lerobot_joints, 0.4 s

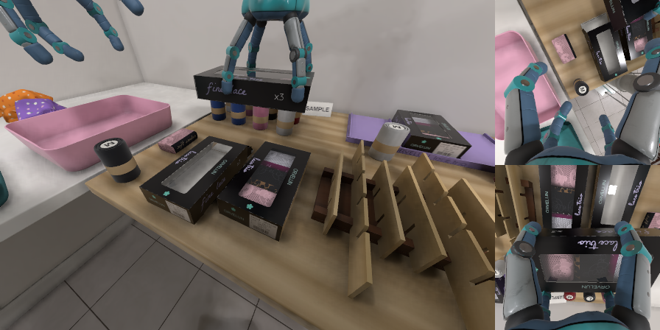R joints 105 29 -90 86 105 -77 49, 459 -21 154, 2 -1 -100, 89 45 2, 126, tips 0 -71 123, 72 0 122, 0 72 122, -72 0 122. L joints 88 75 -75 111 -70 75 -39, 440 242 200, 3 -26 -97, -4 -97 26, 106, tips 0 98 105, 63 0 123, 0 -22 123, -63 0 123. Torso joints 410. Base. Camera 164 4 214, 78 3 -62, 4 -100 0
{"right_j1.pos": 104.8, "right_j2.pos": 29.0, "right_j3.pos": -90.1, "right_j4.pos": 86.2, "right_j5.pos": 105.4, "right_j6.pos": -76.7, "right_j7.pos": 48.7, "right_grip.pos": 100, "right_thumb_x.pos": 0.0, "right_thumb_y.pos": -71.4, "right_thumb_z.pos": 122.6, "right_index_x.pos": 72.4, "right_index_y.pos": 0.0, "right_index_z.pos": 122.1, "right_middle_x.pos": 0.0, "right_middle_y.pos": 72.0, "right_middle_z.pos": 122.3, "right_ring_x.pos": -72.1, "right_ring_y.pos": 0.0, "right_ring_z.pos": 122.0, "left_j1.pos": 88.1, "left_j2.pos": 75.0, "left_j3.pos": -75.1, "left_j4.pos": 110.8, "left_j5.pos": -70.0, "left_j6.pos": 74.6, "left_j7.pos": -38.6, "left_grip.pos": 84, "left_thumb_x.pos": 0.0, "left_thumb_y.pos": 97.9, "left_thumb_z.pos": 105.4, "left_index_x.pos": 62.6, "left_index_y.pos": 0.0, "left_index_z.pos": 123.5, "left_middle_x.pos": 0.0, "left_middle_y.pos": -21.5, "left_middle_z.pos": 123.0, "left_ring_x.pos": -62.6, "left_ring_y.pos": 0.0, "left_ring_z.pos": 123.1, "t1.pos": 409.7, "forward.pos": 0.0, "left.pos": 0.0, "turn_left.pos": 0.0}

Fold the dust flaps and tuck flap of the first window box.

{"right_j1.pos": 103.5, "right_j2.pos": 40.1, "right_j3.pos": -95.9, "right_j4.pos": 88.4, "right_j5.pos": 106.6, "right_j6.pos": -74.2, "right_j7.pos": 67.2, "right_grip.pos": 91, "right_thumb_x.pos": 0.0, "right_thumb_y.pos": -51.2, "right_thumb_z.pos": 127.4, "right_index_x.pos": 51.4, "right_index_y.pos": -3.0, "right_index_z.pos": 127.1, "right_middle_x.pos": -1.0, "right_middle_y.pos": 48.2, "right_middle_z.pos": 127.4, "right_ring_x.pos": -49.1, "right_ring_y.pos": -7.0, "right_ring_z.pos": 127.0, "left_j1.pos": 88.0, "left_j2.pos": 75.5, "left_j3.pos": -75.1, "left_j4.pos": 111.0, "left_j5.pos": -69.8, "left_j6.pos": 74.7, "left_j7.pos": -38.5, "left_grip.pos": 84, "left_thumb_x.pos": 0.0, "left_thumb_y.pos": 98.0, "left_thumb_z.pos": 105.3, "left_index_x.pos": 62.5, "left_index_y.pos": 0.0, "left_index_z.pos": 123.6, "left_middle_x.pos": 0.0, "left_middle_y.pos": -21.3, "left_middle_z.pos": 122.9, "left_ring_x.pos": -62.7, "left_ring_y.pos": 0.0, "left_ring_z.pos": 123.1, "t1.pos": 410.1, "forward.pos": 1.3, "left.pos": 0.3, "turn_left.pos": -0.3}
